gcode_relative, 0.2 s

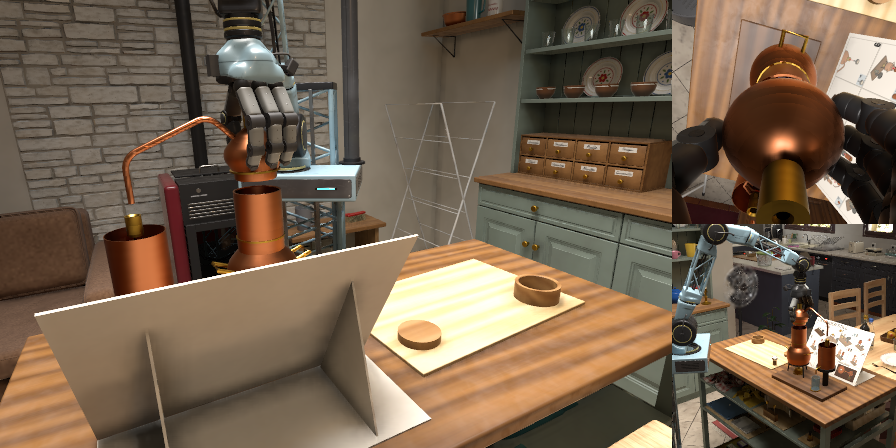R 657 100 359, 0 1 -100, 68 73 0, 93, tips 0 -60 176, 30 48 178, 0 56 178, -30 48 178. Camera 1348 331 436, -95 -13 -28, -12 99 -3

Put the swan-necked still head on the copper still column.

G91 G1 X0.1 Y-1.0 Z-11.3 A0.0 B0.0 C0.0 S78.4
